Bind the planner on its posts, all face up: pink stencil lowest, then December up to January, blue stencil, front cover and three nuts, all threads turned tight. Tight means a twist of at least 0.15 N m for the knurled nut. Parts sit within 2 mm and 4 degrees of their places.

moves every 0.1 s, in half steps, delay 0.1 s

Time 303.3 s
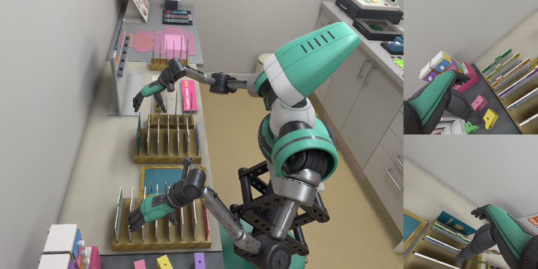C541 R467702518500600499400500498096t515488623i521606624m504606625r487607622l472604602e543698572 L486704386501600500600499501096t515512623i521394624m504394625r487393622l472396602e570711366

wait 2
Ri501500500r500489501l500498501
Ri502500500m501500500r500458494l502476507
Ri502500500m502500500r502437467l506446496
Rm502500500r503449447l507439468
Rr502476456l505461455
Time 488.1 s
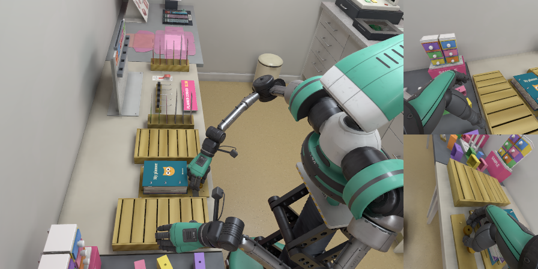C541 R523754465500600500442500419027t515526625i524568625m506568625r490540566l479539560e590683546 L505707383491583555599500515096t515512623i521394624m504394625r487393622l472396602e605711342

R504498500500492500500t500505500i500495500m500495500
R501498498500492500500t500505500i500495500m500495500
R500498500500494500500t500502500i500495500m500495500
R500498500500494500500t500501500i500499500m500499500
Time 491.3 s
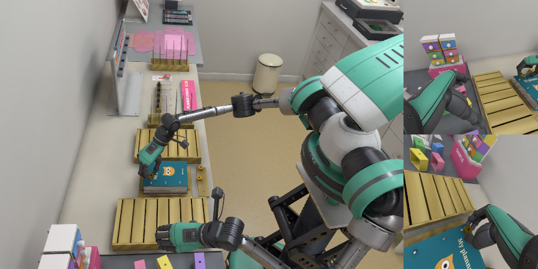C541 R475734457500600500429500430015t515532624i524563626m506561625r490543556l478542551e563688518 L505707383492583555599500515096t515512623i521394624m504394625r487393622l472396602e605711342

R501500503
hold
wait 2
R500500500
R499504497
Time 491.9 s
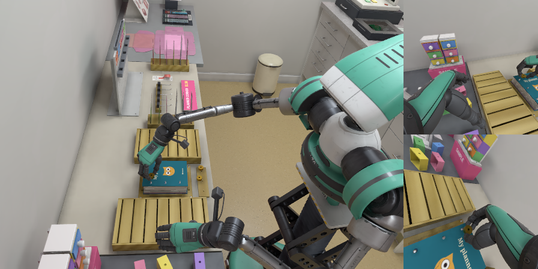C541 R475734457500600500429500430015t515532624i524563626m506561625r490543556l478542551e563688518 L505707383492583555599500515096t515512623i521394624m504394625r487393622l472396602e605711342

R498506493
R498508493e496496499
R500508494
R500506494
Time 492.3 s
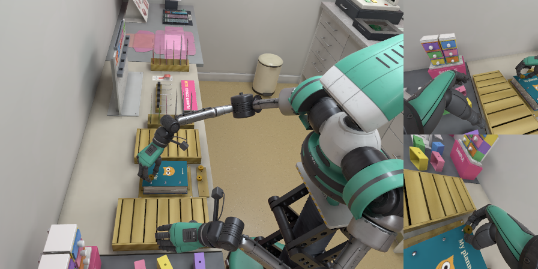C541 R474736456500600500429500430015t515532624i524563626m506561625r490543556l478542551e562688518 L505707383492583555599500515096t515512623i521394624m504394625r487393622l472396602e605711342

R500508494
R501510498
R500510500
R500510500
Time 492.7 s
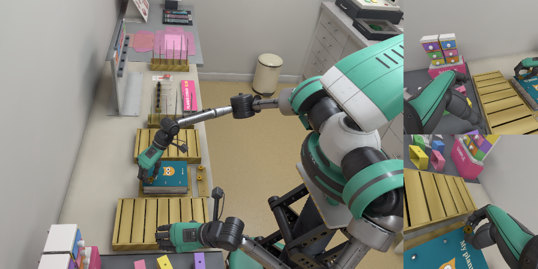C541 R474738455500600500429500430015t515532624i524563626m506561625r490543556l478542551e562689517 L505707383491583555599500515096t515512623i521394624m504394625r487393622l472396602e605711342

R500510500
R500510500
R500508500
Rt503519494i498489496m500495498
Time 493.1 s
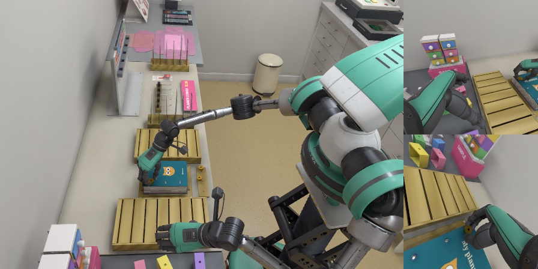C541 R474740455500600500429500430015t515532624i524563626m506560624r490543556l478542551e563689516 L505707383491583555599500515096t515512623i521394624m504394625r487393622l472396602e605711342

R500500500t503521493i498487496m500494498
Rt503523492i498487495m500493498
hold
R500500500
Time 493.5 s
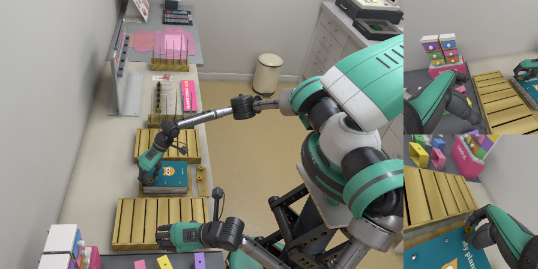C541 R474740455500600500429500430015t515532624i524563625m506560625r490543556l478542551e563689516 L505707383491583555599500515096t515512623i521394624m504394625r487393622l472396602e605711342

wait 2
R500500500500514500500t503519493i498488496m499495497
R500500500502530501500t503516495i498490497m499496498
R501500498502550501500
R501500498500568500500t503515495m500497499
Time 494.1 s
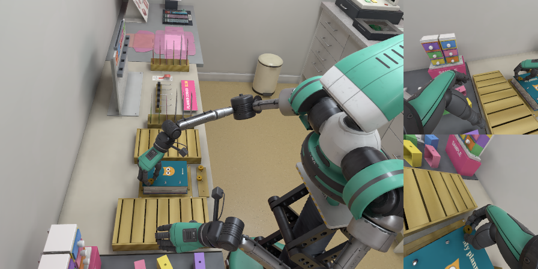C541 R474740455500600500419500442015t515532624i525563625m506560624r490543556l478542551e564690517 L505707383491583555599500515096t515512623i521394624m504394625r487393622l472396602e605711342

R501500498500588500500t503516495
R501500498502602501500t503518494i498489496m500496498
R500500496502606501500
R500498496501608503500
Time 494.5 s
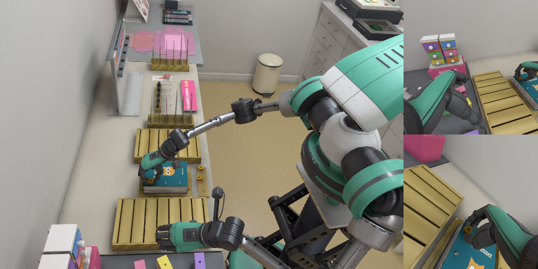C541 R475740455501600500400501496015t515532624i524563625m506560625r490543556l478542551e564694513 L505707383491583555599500515096t515512623i521394624m504394625r487393622l472396602e605711342

R497498497501608503500m500496499
R497498497500608500500e466486393
R495498496500606500500
R494498498502600501500
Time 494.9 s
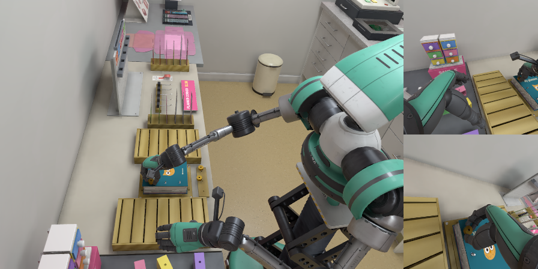C541 R475740455500600499435501576015t513531624i524562625m505560625r490543556l478542551e557693488 L505707383491583555599500515096t515512623i521394624m504394625r487393622l472396602e605711342

R496496499503566499500t506518494i498492497
hold
R498498499500504500500
hold
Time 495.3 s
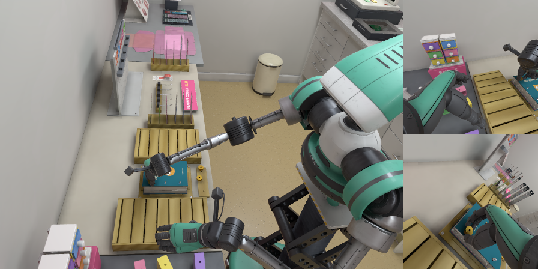C541 R475740454500600500469500595015t514531624i524561624m505562625r490543556l478542551e555689477 L505707383491583555599500515096t515512623i521394624m504394625r487393622l472396602e605711342

R500500500
hold
hold
Rt505517495m500493497
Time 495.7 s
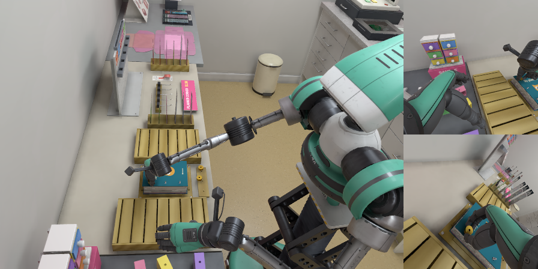C541 R475740454500600500469500595015t515532624i524562625m505562625r490543556l478542551e555689477 L505707383491583555599500515096t515512623i521394624m504394625r487393622l472396602e605711342

Rt504515496i498492498m500494498
R497498501500496500500t502507498i499496499m500497499
R498498499501490498500t499500500i501500500m500501500
R498498499499486497500t500499500i500501500
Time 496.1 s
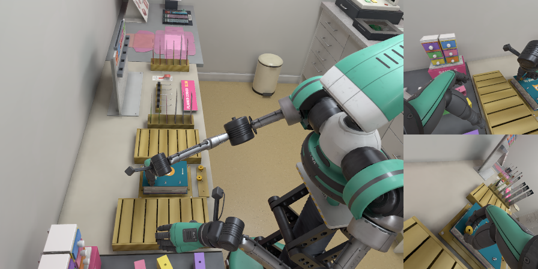C541 R475740454500600501467499594016t515531624i523562625m505561625r490543556l478542551e555689478 L505707383491583555599500515096t515512623i521394624m504394625r487393622l472396602e605711342

R498498499498484499500t500499500i500502500m500502500
R498500499498456499500t500499500i500503500m500502500
R500500500501418498500t500497500i500504500m500504500
R504500501501396498500t500494499i500505500m501507499r500498503l501498502
